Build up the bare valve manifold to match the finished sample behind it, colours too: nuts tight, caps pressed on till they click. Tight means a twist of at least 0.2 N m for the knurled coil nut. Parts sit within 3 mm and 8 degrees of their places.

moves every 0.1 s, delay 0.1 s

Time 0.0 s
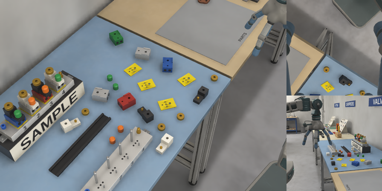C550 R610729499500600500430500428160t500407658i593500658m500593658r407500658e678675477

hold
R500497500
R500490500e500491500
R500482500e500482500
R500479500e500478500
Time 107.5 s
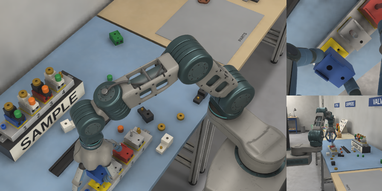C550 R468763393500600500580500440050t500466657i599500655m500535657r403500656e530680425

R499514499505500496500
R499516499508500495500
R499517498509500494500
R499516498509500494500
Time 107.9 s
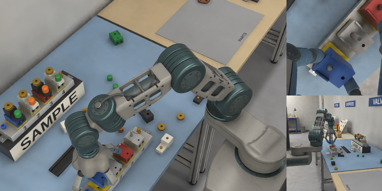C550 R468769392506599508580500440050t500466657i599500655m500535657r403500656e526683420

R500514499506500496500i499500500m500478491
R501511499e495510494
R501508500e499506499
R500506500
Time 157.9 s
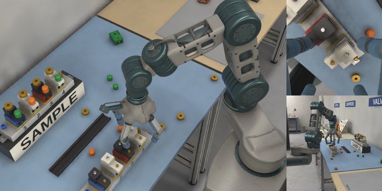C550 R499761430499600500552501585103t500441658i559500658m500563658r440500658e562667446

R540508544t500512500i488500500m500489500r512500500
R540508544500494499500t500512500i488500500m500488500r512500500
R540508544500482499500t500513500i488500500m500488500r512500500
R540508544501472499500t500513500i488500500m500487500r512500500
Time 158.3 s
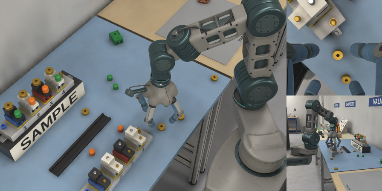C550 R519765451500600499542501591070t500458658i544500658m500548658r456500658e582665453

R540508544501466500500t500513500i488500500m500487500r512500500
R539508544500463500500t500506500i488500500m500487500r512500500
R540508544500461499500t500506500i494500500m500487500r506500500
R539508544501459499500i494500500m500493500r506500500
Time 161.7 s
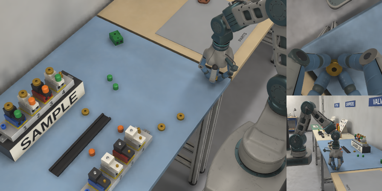C550 R571786508500600500406500534024t500479657i521500657m500522657r478500657e600670467

Ri487500494m500486494r514500494
Ri488500495
hold
hold
R493493492500495500500
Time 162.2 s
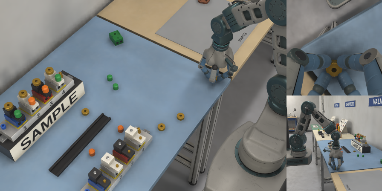C550 R570786508500600500406500534021t500480656i520500656m500520656r480500656e600670467

R484485483500488500500
R472482472500476500500
R463484463499466500500
R458486458499459500500
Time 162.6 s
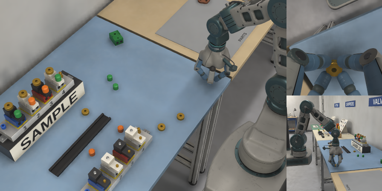C550 R564781501500600501401500516021t500480656i520500656m500520656r480500656e600668461

R458486457500455500500
R459487458500453500500
R459488459499452500500
R460488460499452500500
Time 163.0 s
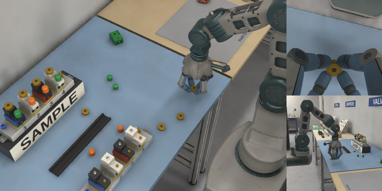C550 R546775483500600501412500452021t500480656i520500656m500520656r480500656e597666456

R462488461500452500500
R462488461500452500500
R462489461499452500500
R461489461499452500500
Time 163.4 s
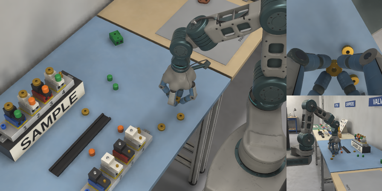C550 R529770466500600501466501406021t500480656i520500656m500520656r480500656e589666454

R462488461500452500500
R461488461500452500500
R460488460500452500500
R459488459499452500500
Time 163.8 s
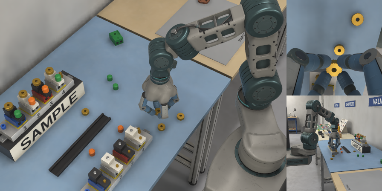C550 R510765447500600500545500411021t500480656i520500656m500520656r480500656e572667451

R459488458499454500500
R458488457500456501500e464509485
R459489458500460501500e464512483
R466495464500469501500
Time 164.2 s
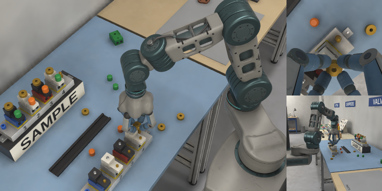C550 R494760431501600500588500452021t500480656i520500656m500520656r480500656e560669446

R474502473499480501500
R486505486499490501500
R496504496
R500503501
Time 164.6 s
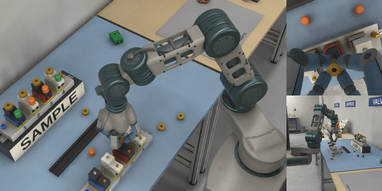C550 R483760419500600500599500483021t500480656i520500656m500520656r480500656e549673441

R500503501
hold
hold
hold
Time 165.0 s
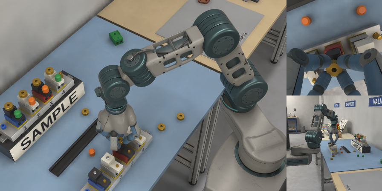C550 R483761419500600500599500483021t500480656i520500656m500520656r480500656e548673441

hold
hold
hold
R501500500
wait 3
R500501500500498500500
R500503501500496500500
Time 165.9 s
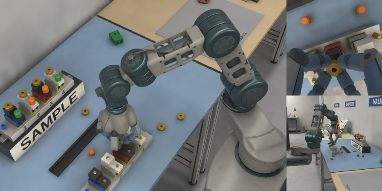C550 R483761419500600500599500483021t500480656i520500656m500520656r480500656e549673441

R500504501500496500500
R500503500t500507498i488499495m499487494r513499494
R500503500i488499495m499487494r513499494
R500503500t500507497i488499494m499487494r513499494
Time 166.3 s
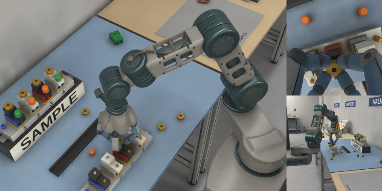C550 R483762420500600500599500488021t500480656i520500656m500520656r480500656e548673441

R500502500i488499494m499487494r513499494
R500501500i487499494m499487494r513499494
Ri488499494m499487494r513499494
Ri488499494m499487494r513499494
Ri488499494m499487494r513499494
Ri488499494m499487494r513499494
R500501500500504500500i488499494m499487494r513499494
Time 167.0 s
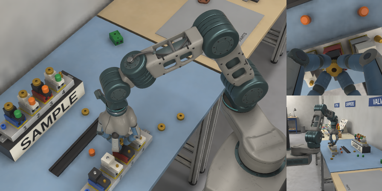C550 R483763420500600500599500488021t500480656i520500656m500520656r480500656e548673441

R500501500500525500500i488499494m499487494r513499494
R500501500500548500500i488498494m499487494r513498494
R500501500500559499500i488498494m499487494r513498494
R500501500500560499500i488498494m499487494r513498494
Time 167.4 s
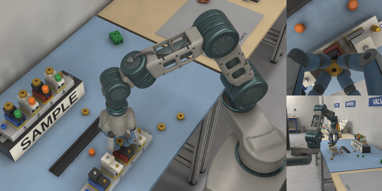C550 R483763420500600500583500444021t500480656i520500656m500520656r480500656e548673440

R500501500500560500500i488498494m499487494r513498494
R500501500500561500500i488498494m499487494r513498494
R499501500500561500500i488498494m499487494r513498494e499503500
R499501500500560500500i488498494m499487494r513498494
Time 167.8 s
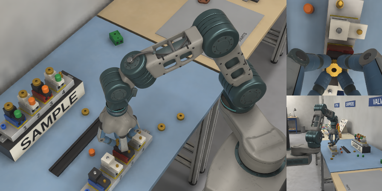C550 R483763420500600500519500402021t500480656i520500656m500520656r480500656e548672440

R500500500500560500500i487498494m499487494r513498494
R499501500500561500500i488498494m499487494r513498494
R500501500500561500500i488498494m499487494r513498494
R500500500500560500500i488498494m499487494r513498494
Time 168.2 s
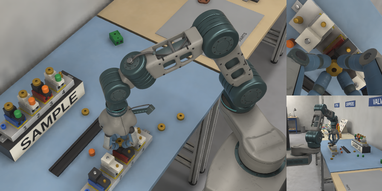C550 R483763420500600500435500424021t500480656i520500656m500520656r480500656e548673440

R500501500500560500500i488498494m499487494r513498494
R500501500500560500500i488498494m499487494r513498494
R500500500499560500500i488498494m499487494r513498494e500504502
R500500500499560500500i488498494m499487494r513498494
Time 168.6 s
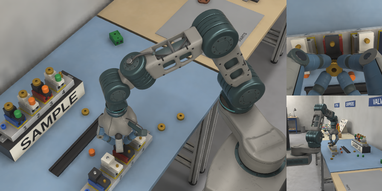C550 R483763420500600501400500503021t500480656i520500656m500520656r480500656e547672440

R500500501500561501500i488498495m499487494r514498494
R500501500500561500500i488498494m499487494r514498494
R500500500500560500500i488498494m499487494r513498494
R500500500500560500500i488498494m499487494r514498493
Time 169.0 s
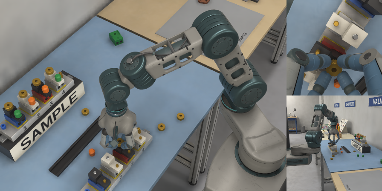C550 R483763420500600500441500580021t500480656i520500656m500520656r480500657e548673440

R500501500500561500500i488498494m499487494r513498493
R500500500500561500500i488498494m499487494r514498493
R500500500500560500500i488498494m499487494r513498493
R500500500500556501500i488498494m499487494r513498494
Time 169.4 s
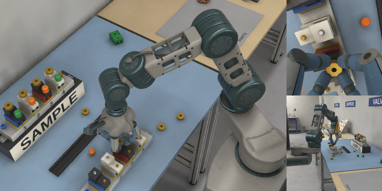C550 R483763420500600500526500597021t500480656i520500656m500520656r480500656e547672440

R500500500500535501500i488498494m499487494r513498494
R500500500500513500500i488498494m499487494r514498494
Ri488498494m499487494r514498493
Ri488498494m499487494r514498493
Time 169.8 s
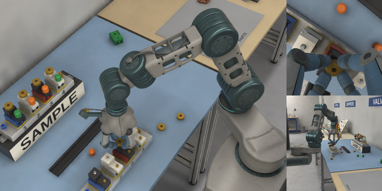C550 R483763420500600500572500570021t500480656i520500656m500520656r480500656e547672440

Rt500506498i491498496m499490496r510498495
Rt500502500i497499499m500497499r503499499
Rt500499500i501500500m500501500r499500500
Rt500497500i503500500m500503500r497500500
R500501500t500495500i505500500m500505500r495500500
Rt500492500i508500500m500508500r492500500
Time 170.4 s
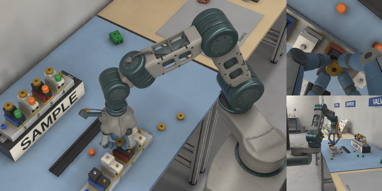C550 R483763420500600500572500570026t500478657i522500657m500522657r477500657e547672440

Rr494500500
Ri504500501m500504501r496500501
R500500500500496500500i502500501
R500499500500475500500t500500501
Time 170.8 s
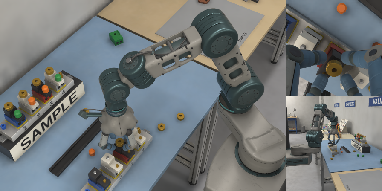C550 R483764420500600500571500570040t500471657i529500657m500529657r471500657e547672440

R500498500500453500500e502503501
R500498500500442500500
R500499500500440500500
R500500500500440500500
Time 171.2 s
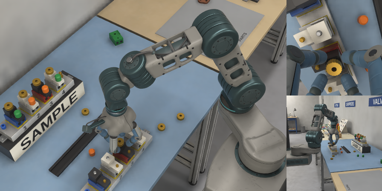C550 R483763420500600500511500599040t500471658i530500658m500530658r470500658e548673440

R500500500500440500500
R500500500500439500500
R500500500500439500500
R500500500500440500500
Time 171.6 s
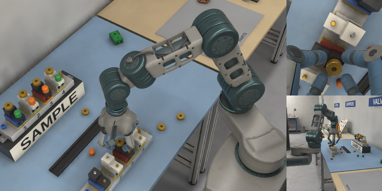C550 R483763420500600500421500562040t500471658i530500658m500530658r470500658e548672440

R500500500500440500500
R500500500500440500500
R500500500500440500500e500504501
R500500500501440500500
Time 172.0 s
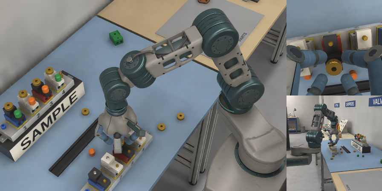C550 R483763420500600500401500488040t500471658i530500658m500530658r470500658e548672440

R501500500501440500500
R500500499500439500500
R500500500500439499500
R500500501500440500500
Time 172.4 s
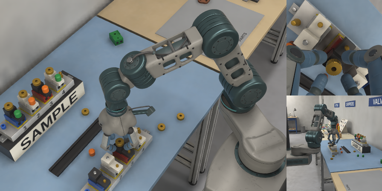C550 R483763420500600500448500415040t500471658i530500658m500530658r470500658e548673440

R500500500500440500500
R500500500500440500500
R500500500500440500500
R500500500500440500500
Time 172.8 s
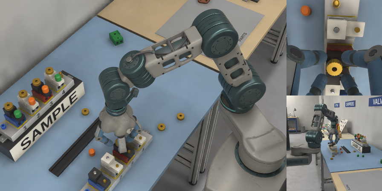C550 R483763420500600499544499410040t500471658i530500658m500530658r470500658e547673440

R501500500500440500500t500507500i494500500m500493500r507500500e502504501
R501500500500440501500t500513500i488500500m500487500r513500500
R500499500500444501500i488500500
R499500500500464500500t500504498i494500498m500494498r506500498
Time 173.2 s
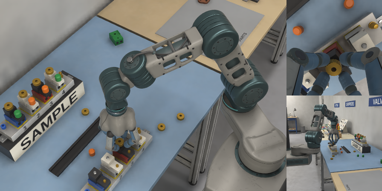C550 R483763420500600500594500467024t500479658i523500658m500522658r478500658e548674441

R500500500t500505496i493500496m500492495r508500495
Rt500508494i488500492m500486491r514500491
Rt500506497i492500496m500491495r509500495
hold
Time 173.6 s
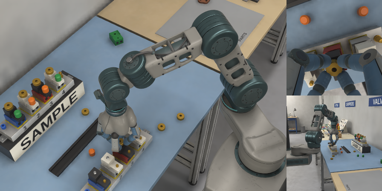C550 R483763420500600500599500487021t500480657i520500656m500520657r480500657e548674440

Rt500505498i493500497
hold
R500498500
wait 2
R500499500500524500500
R500499500500549500500
R500499500500560500500
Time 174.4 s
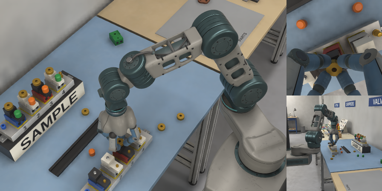C550 R483763420500600500593500464022t500480657i520500657m500521657r479500657e548673440

R500499500501561500500t500506497i491500495m500489495r511500495
R500499499501561500500t500507497i489500495m500487494r512500494
R500499500500560500500t500508496i488500494r513500493
R500499500500560500500
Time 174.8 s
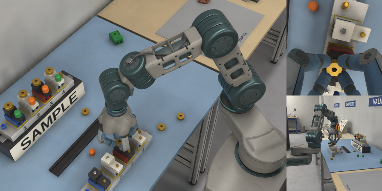C550 R483763420500600500530500405021t500480657i520500656m500520657r480500657e547673440

R500499500500560500500e501502501
R500499500500560500500r512500494
R500499500500561500500
R500499500500561500500
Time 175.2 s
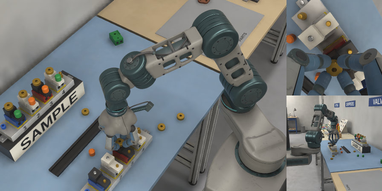C550 R483763420500600500444500417021t500480656i520500656m500520657r480500656e548673440

R500499500500560500500
R500499500500560500500
R500499500500561500500
R500498500500561500500e501502501
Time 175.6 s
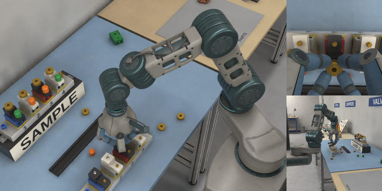C550 R483764420500600500400500492021t500480656i520500656m500520657r480500656e547672440

R500498500500560500500
R500499500500560500500
R500499500500560500500
R500498500500560500500
